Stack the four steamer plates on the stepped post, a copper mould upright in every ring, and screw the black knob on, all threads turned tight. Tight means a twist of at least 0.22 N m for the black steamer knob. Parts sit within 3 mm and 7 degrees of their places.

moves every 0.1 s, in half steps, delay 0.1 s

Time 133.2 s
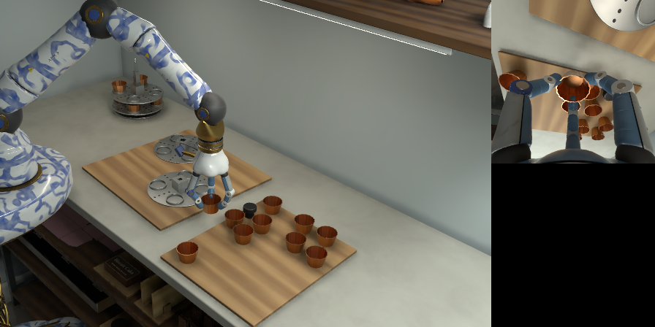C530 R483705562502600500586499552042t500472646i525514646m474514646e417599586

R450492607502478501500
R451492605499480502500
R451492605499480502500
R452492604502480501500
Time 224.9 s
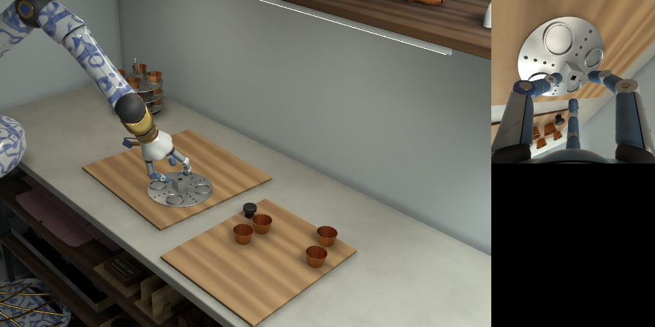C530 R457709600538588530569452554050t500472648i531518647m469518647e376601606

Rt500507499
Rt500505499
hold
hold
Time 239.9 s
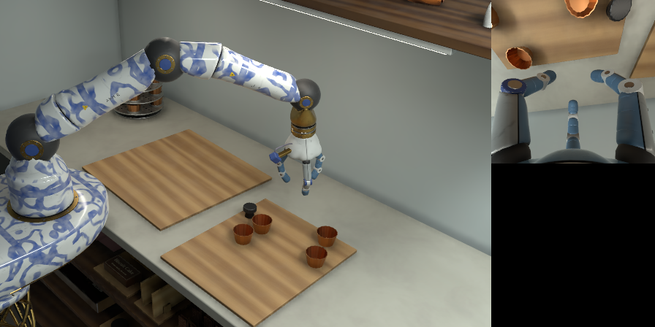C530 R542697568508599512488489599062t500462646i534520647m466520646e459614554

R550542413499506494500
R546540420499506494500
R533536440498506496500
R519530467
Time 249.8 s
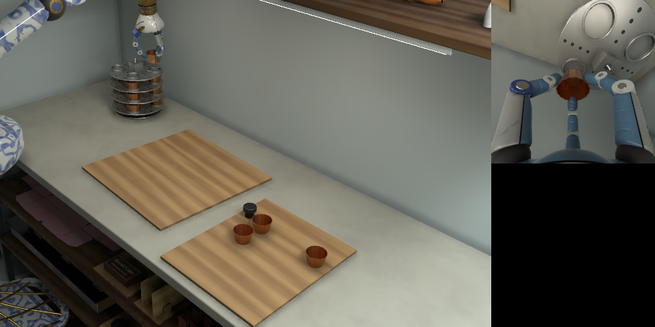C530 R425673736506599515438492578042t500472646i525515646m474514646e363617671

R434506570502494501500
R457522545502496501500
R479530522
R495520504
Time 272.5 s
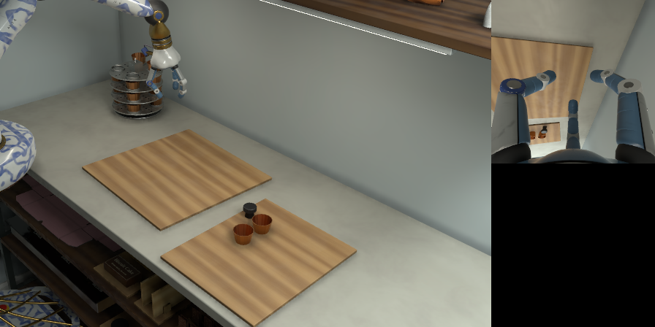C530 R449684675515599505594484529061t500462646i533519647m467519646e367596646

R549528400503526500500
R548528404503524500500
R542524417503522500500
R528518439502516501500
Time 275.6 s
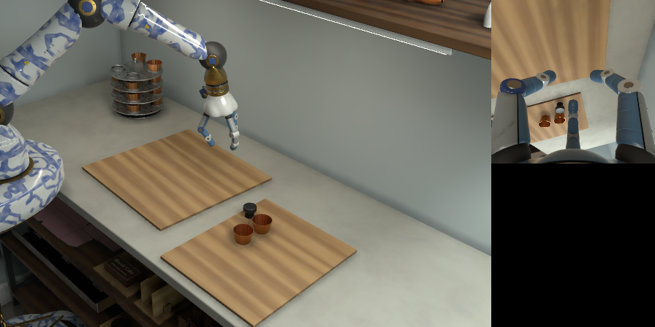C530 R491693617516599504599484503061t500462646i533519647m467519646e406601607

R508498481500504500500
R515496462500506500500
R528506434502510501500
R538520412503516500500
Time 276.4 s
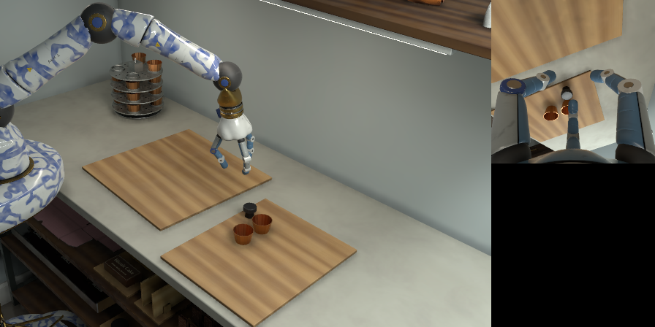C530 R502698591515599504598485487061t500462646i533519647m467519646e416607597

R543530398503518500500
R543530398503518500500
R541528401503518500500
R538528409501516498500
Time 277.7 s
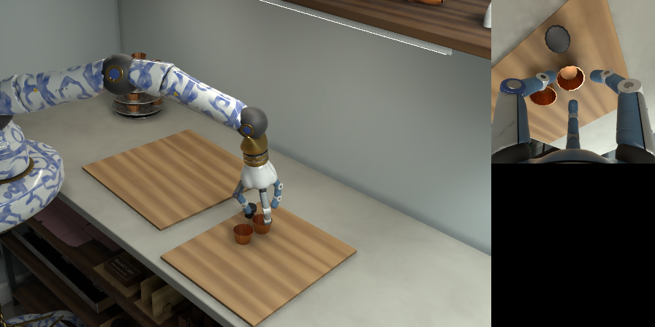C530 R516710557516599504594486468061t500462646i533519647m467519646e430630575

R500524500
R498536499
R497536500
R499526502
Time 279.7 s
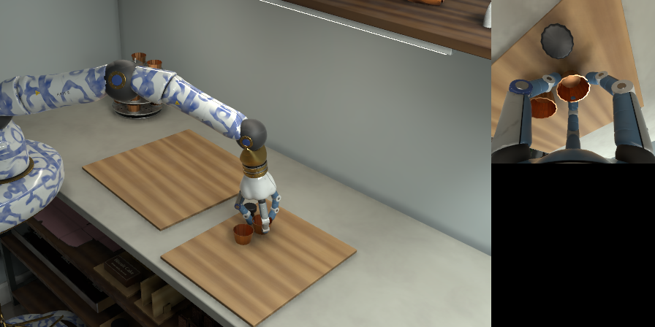C530 R516718557516599503593486467045t500470647i527516647m474515647e431634574

Rt500510496i487492494m513493494
R500496500i488493495m512494495
R500476500
R497454505
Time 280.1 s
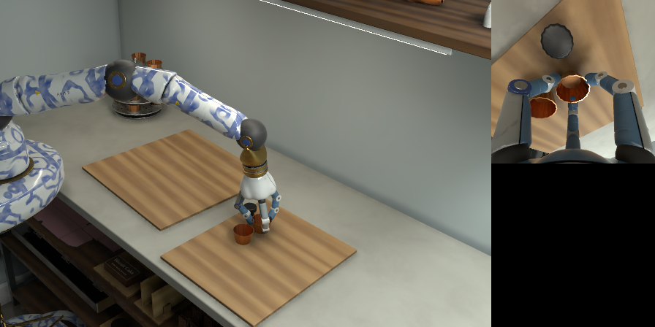C530 R516717557516599503593486467042t500470646i525514646m475514646e431634574

R479442529500498500500
R460440555500494500500
R448448576500492500500e459414561
R441458586502492501500
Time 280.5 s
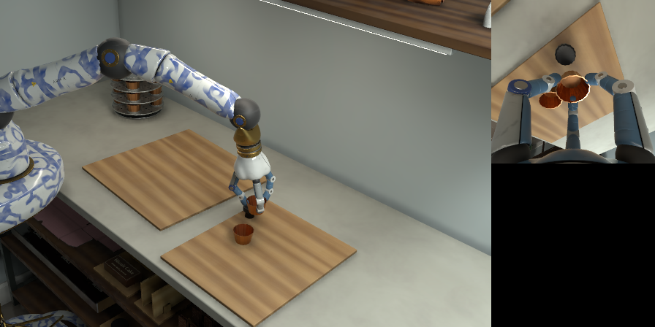C530 R511706564517599504594485469042t500470646i525514646m475514646e427622579

R439464589500494503500
R438464586499492502500
R439464589499492502500
R438464591500492503500i489492496m511494496
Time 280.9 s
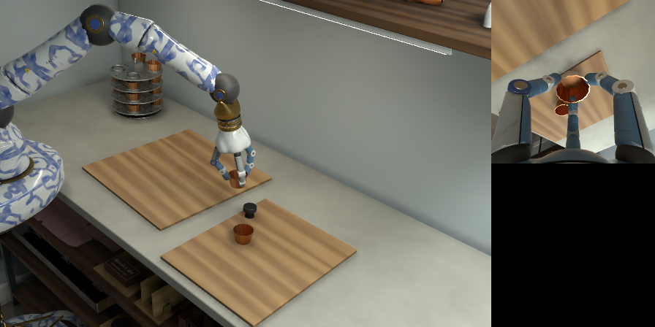C530 R501699580517599505595485474042t500470646i525514646m475514646e416606591

R438464591500492503500
R440464587500492503500
R440464587500492503500
R439464589499492502500
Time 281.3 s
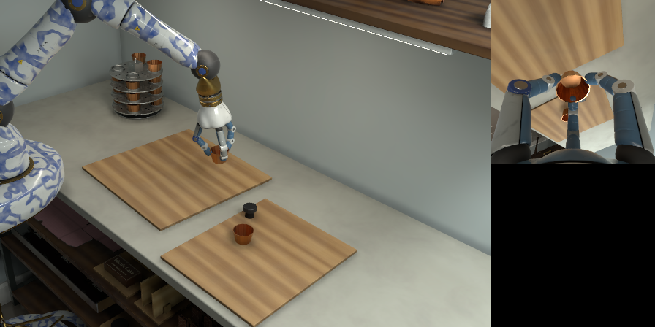C530 R486691601516599506597486480042t500470646i526514646m475514646e404595599

R439464589499492502500
R439464589502492501500
R440466587502494501500
R440466587499494502500
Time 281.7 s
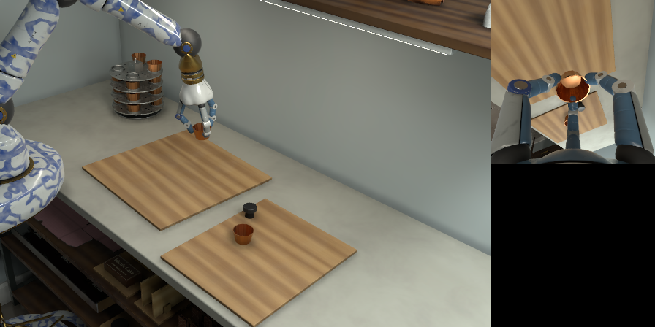C530 R473683620516599507598486485042t500470646i526514646m475514646e392588605

R442466588499492502500
R439466589502492501500
R439470589502492501500
R438476591500492500500
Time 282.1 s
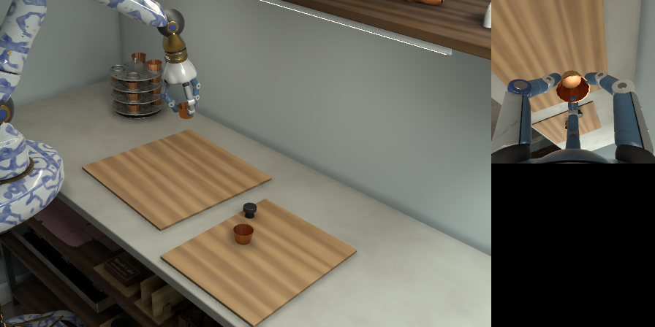C530 R461676638515599508599486490042t500470646i526514646m475514646e382584608

R439484592499492502500e466498527
R438488591500492503500
R436494592502492501500
R438498591500492500500
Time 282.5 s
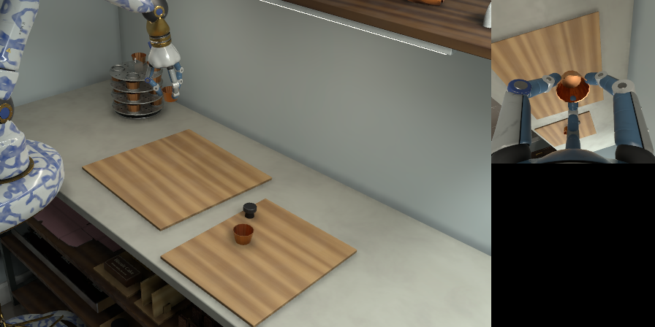C530 R449673655514599508599487495042t500470646i526514646m475514646e375583613

R436500592500492500500
R437500595500492500500
R436500592502492501500
R438500591502492501500m510493497
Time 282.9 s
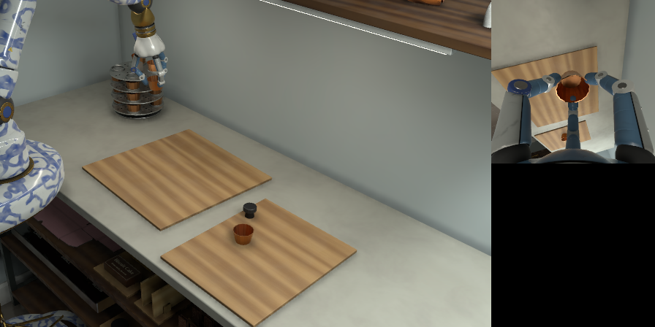C530 R434673677514599508599486502042t500470646i526514646m475514646e370585619

R438498591502492501500
R436500592500492500500
R435500594501492498500
R437500595503492500500
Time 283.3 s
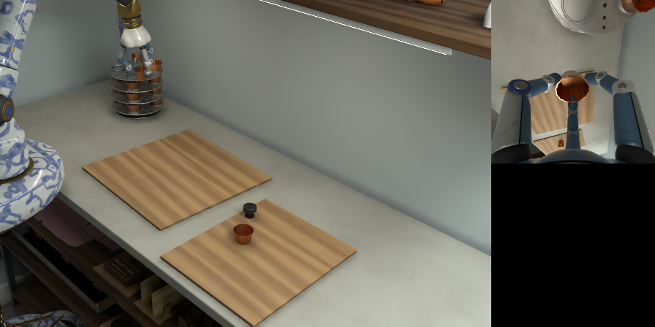C530 R423673694513599509599487507042t500470646i525514646m475514646e366589627

R436500592502492501500
R435500594502492501500
R436500592500492500500
R438500593503492500500
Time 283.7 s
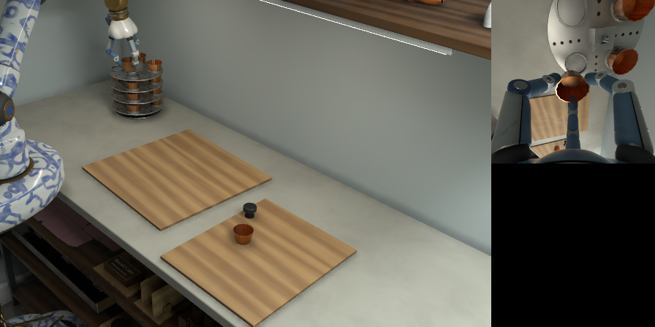C530 R408673716512599510598487513042t500470646i525514646m475514646e363598637

R440504590503492500500
R447510580503494500500
R466522552500496500500
R483530524
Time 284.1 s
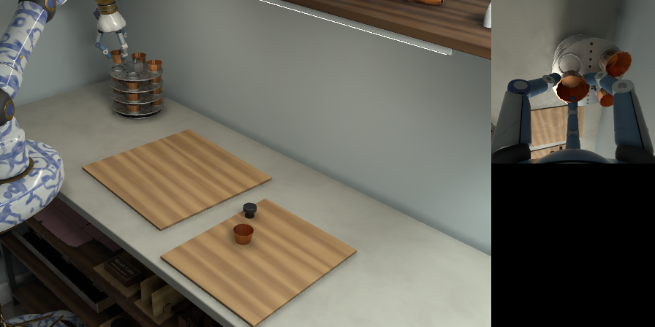C530 R397674732512599510598487517042t500470646i525514646m475514646e362613649

R495520507502498501500
hold
hold
R502508501499500502500
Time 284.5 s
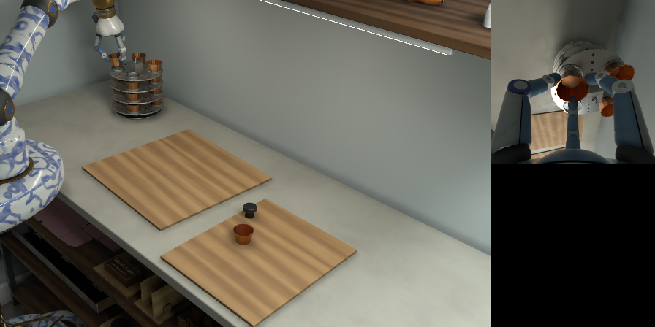C530 R395678735511599511597487518042t500470646i525514646m475514646e362617651

R503516502495500504500i490492496m510494496
R503522502
R503522500
R500512497
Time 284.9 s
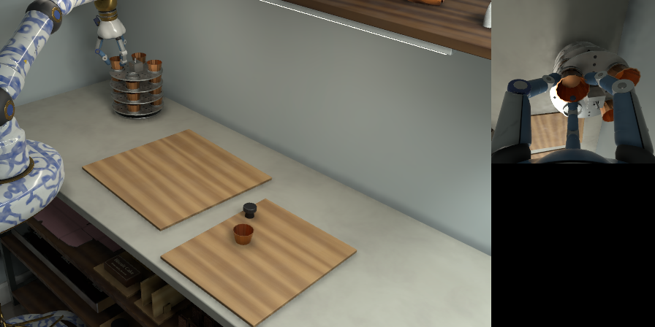C530 R395681735510599508598489519042t500470646i526514646m475514646e364622653

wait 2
Rt500507497i492494497m507495497
Rt500503499i497498499m503498499
Rt500499500i501500500m499500500
Rt500499500i501501500m499501500
R500500500t500498500i501501500m498501500
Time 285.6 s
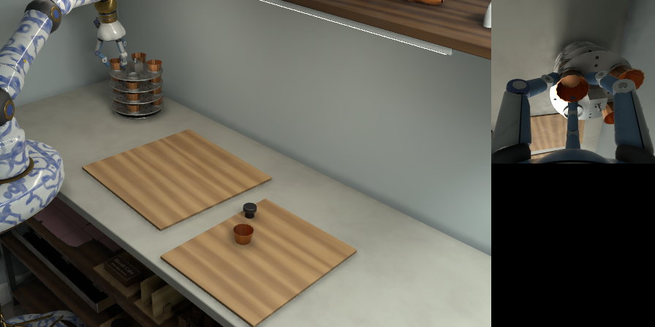C530 R395683735510599509598489519046t500468646i527514646m474514646e364621653

Rt500498500i502501500m498501500
Rt500495500i505503500m494504500
Rt500495500i505504500m494504500
Ri504503500
hold
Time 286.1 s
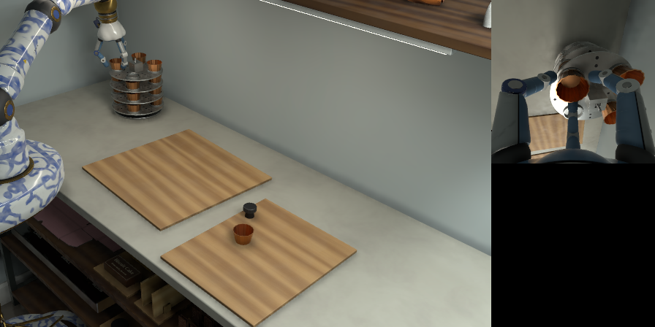C530 R395683735510599509598489519057t500463646i532518646m468518646e364621653

R500496500i501501500
R501474498
R505456493
R521458464
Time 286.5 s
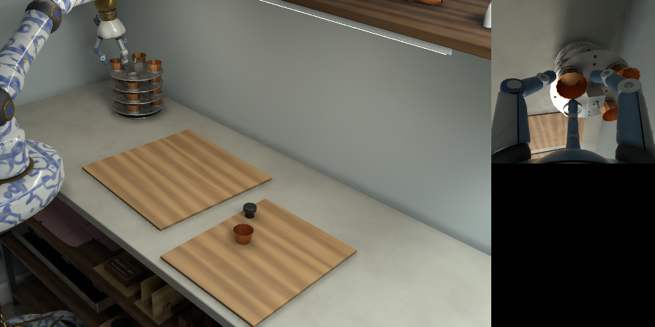C530 R395679735510599509598489519060t500462646i533519646m467519646e364621652

R542474431499500502500
R552492407e492406443
R557508400499500502500
R557516400
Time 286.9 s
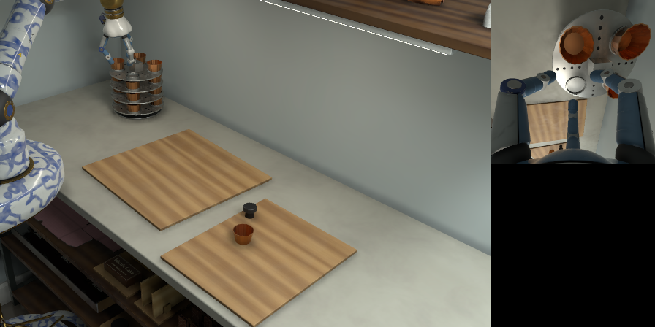C530 R404676721509599509598490519060t500462646i533519646m467519646e364606644

R558518399496500502500
R558516399
R558518399
R558518399
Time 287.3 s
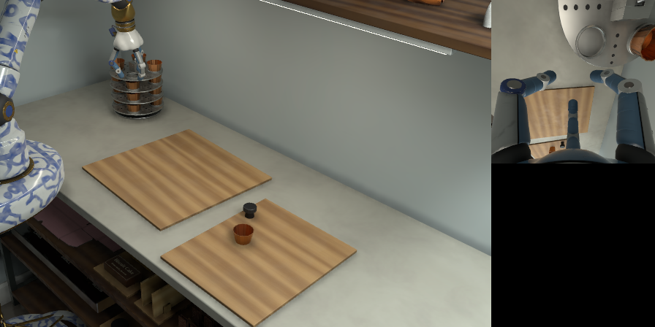C530 R414679702508599508598491519060t500462646i533519646m467519646e366594633

R561518398496500502500
R559516400
R559516400
R558516399499502502500
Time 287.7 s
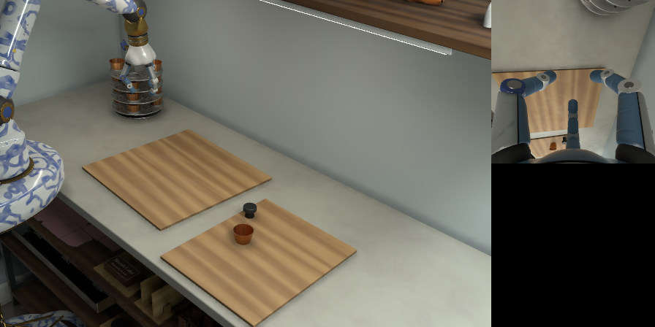C530 R428683679507600507598492519060t500462646i533519646m467519646e370588624

R558518399498500503500
R558518402
R559518400497500500500
R561518398497502500500
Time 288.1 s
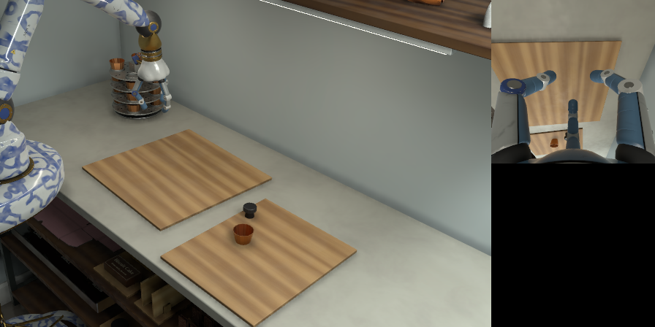C530 R440687658506600506598493519060t500462646i533519646m467519646e376586616

R558518399
R558518402499500502500
R558518399499500502500
R559516400497500500500
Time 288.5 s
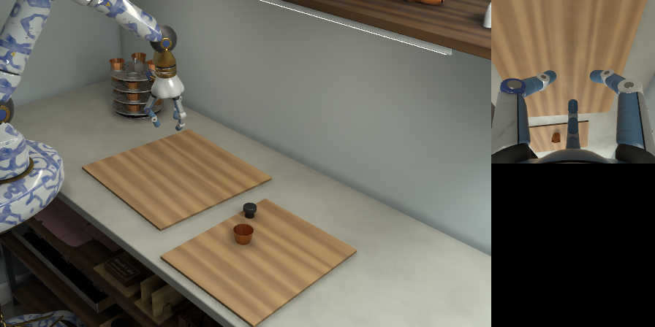C530 R452691637505600505598494519060t500462646i533519646m467519646e384586610

R558518399497500500500e543514481
R557518400
R558518402499500502500
R559518400
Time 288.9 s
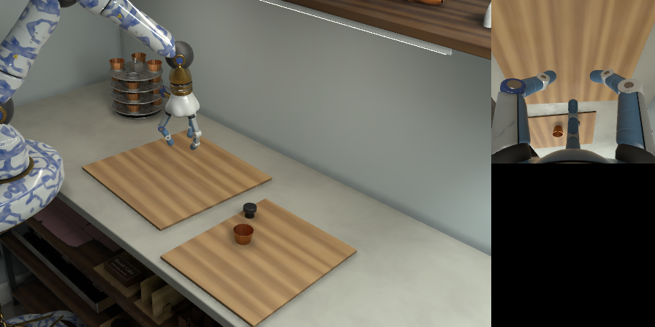C530 R464695616504600504598495519060t500462646i533519646m467519646e393588605

R559518400497500500500
R558518399497500500500
R558518399
R558518402499500502500
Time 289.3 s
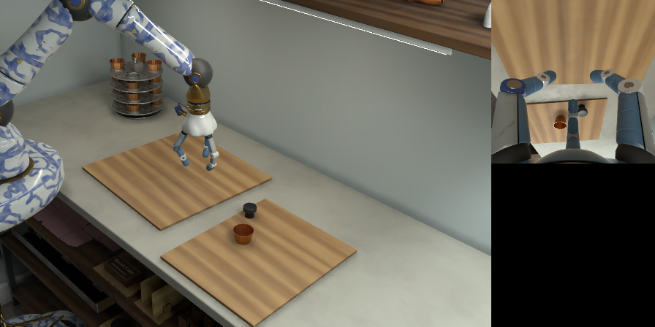C530 R476699595502600503598497519060t500462646i533519646m467519646e404594598

R559518400
R558518402
R557518400498500499500
R558518402
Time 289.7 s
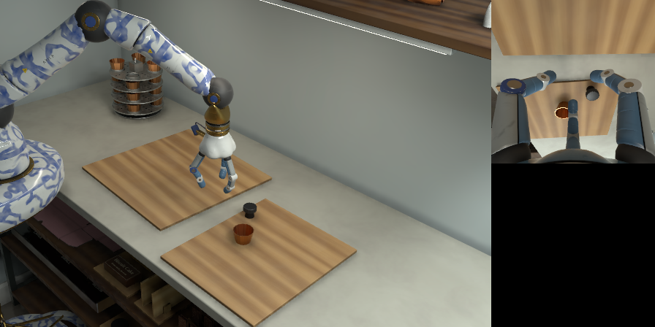C530 R487702577501600503598498519060t500462646i533519646m467519646e415603588

R558520402497502500500
R557520403
R552518410498500499500
R539520435
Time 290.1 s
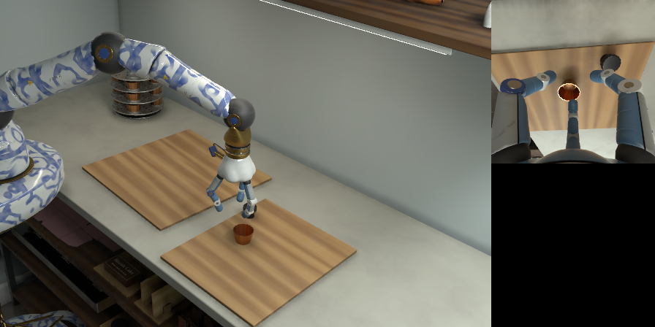C530 R500706553500600501598500519060t500462646i533519646m467519646e425617576

R522520462
R510514485
hold
hold
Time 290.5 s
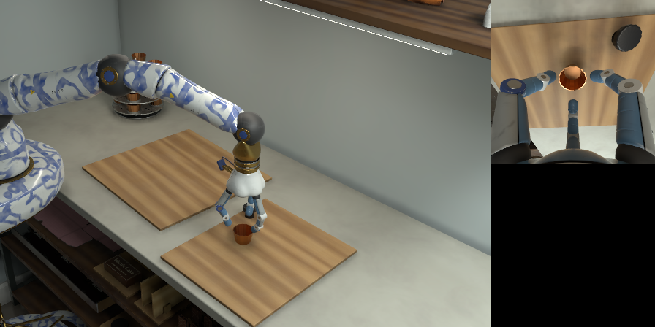C530 R505710546500600501598499519060t500462646i533519646m467519646e429628568

hold
R500516500
R500534500
R500540500
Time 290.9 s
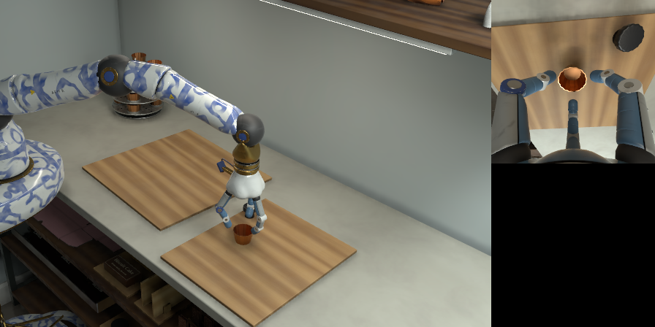C530 R505712546501600501598499519060t500462646i533519646m467519646e429628568

R500532500
R498518499
hold
hold
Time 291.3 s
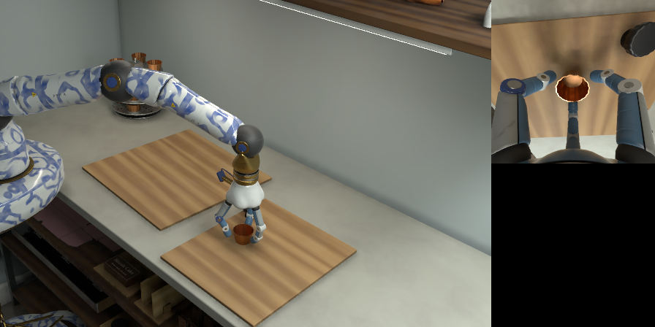C530 R505718546501600501598499519060t500462646i533519646m467519646e430631568

hold
Rt500502500i498499500m502499500
Rt500507500i493496500m507496500
R500500500t500511500i490494500m510494500
Rt500511500i490495500m510495500
Rt500499500i499500500m501500500
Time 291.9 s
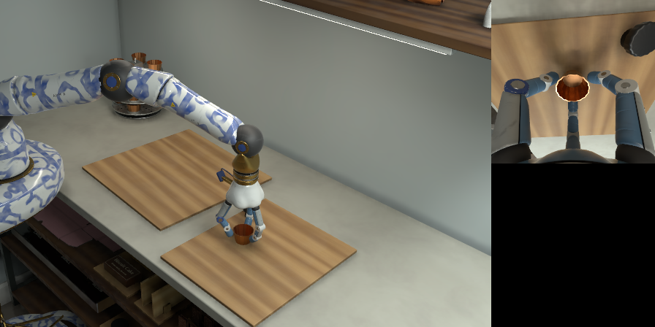C530 R505717546501600501598499519051t500466646i529517646m471517646e430631568

Rt500502499i495497498m505497498
Rt500507497i490494495m511493495
Rt500510497i487493495m513492495
R500496500m512493495
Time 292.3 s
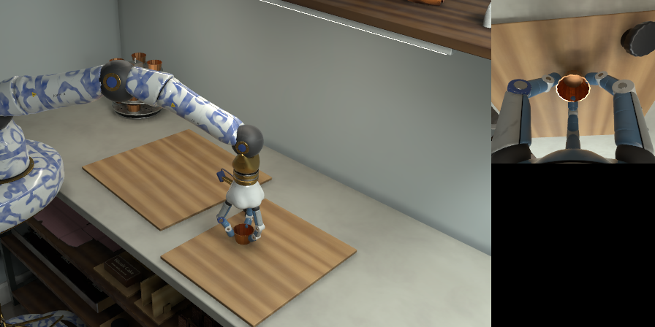C530 R505718546501600501598499519044t500469646i526514646m474515646e430631568

R498478503t500509497i489494496
R492462514499496502500
R475462546499490502500
R460470577500484500500e471424561
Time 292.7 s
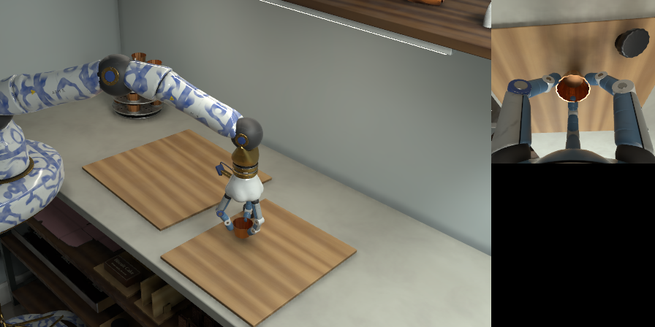C530 R504713548500600501598499521043t500470646i525514646m475514646e429628569

R450474594500480500500
R444476598500478500500
R446478596500478503500
R447476598500478503500
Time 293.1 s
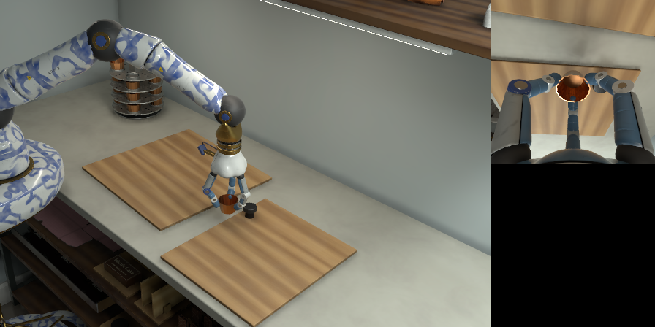C530 R493708567501600501594498535043t500470646i525514646m475514646e422612582

R446476599500480503500
R447476598499480502500
R447476595499480502500
R447476598502478501500
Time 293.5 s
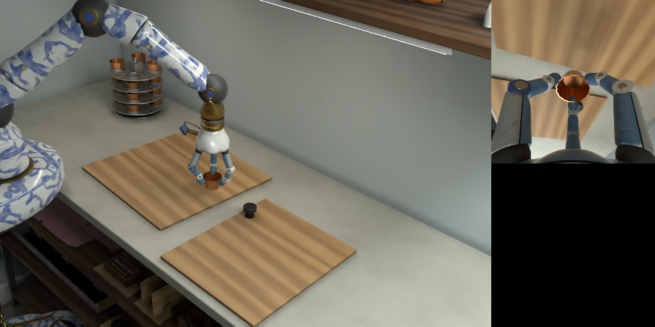C530 R482703587501600500588499548043t500470646i525514646m475514646e413601592

R447478598502478501500
R448478596500478503500
R448478596500480503500
R447478595500480500500
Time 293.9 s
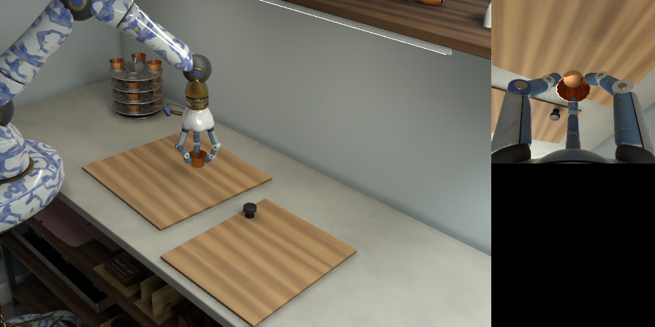C530 R471698608500600501579499561043t500470646i525514646m475514646e403594599

R446476596500480500500t500509497m511492496
R447476598499478502500
R447478598500478503500
R447478598502478501500
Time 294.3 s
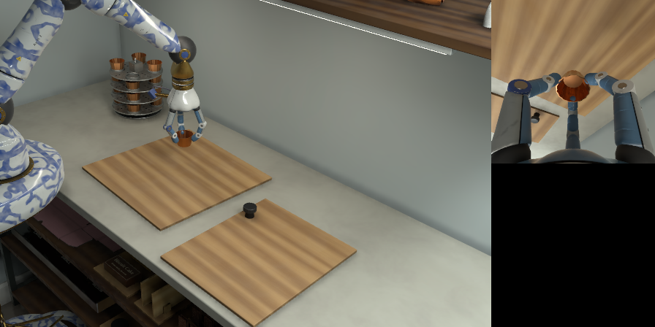C530 R462694625501600500570499571043t500470646i525514646m474514646e395590605

R448478596502480501500
R448476596500480500500e469498532
R448478596500478500500e469500532
R447478598500478500500
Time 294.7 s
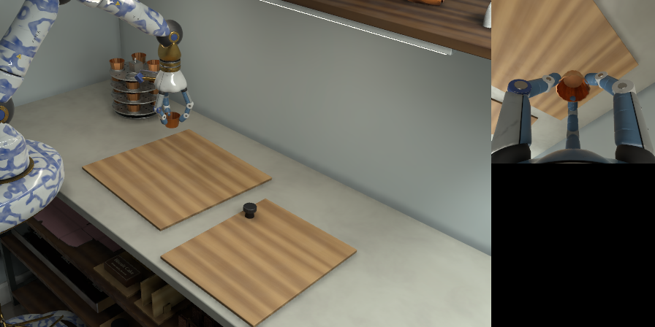C530 R449689648500600500557499582043t500470646i525514646m474514646e388588611

R447478595502480501500
R447478598502480501500i490493496
R447478598500478500500
R447478598500478500500
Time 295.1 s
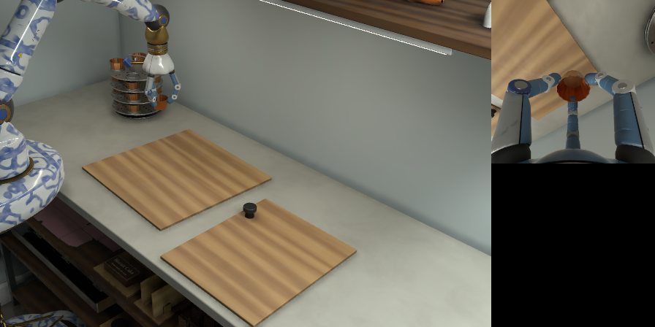C530 R438684668500600501544499590043t500470646i525514646m474514646e383589617

R446478596502478501500
R447478595502480501500
R448478596500480500500
R447478598500478500500
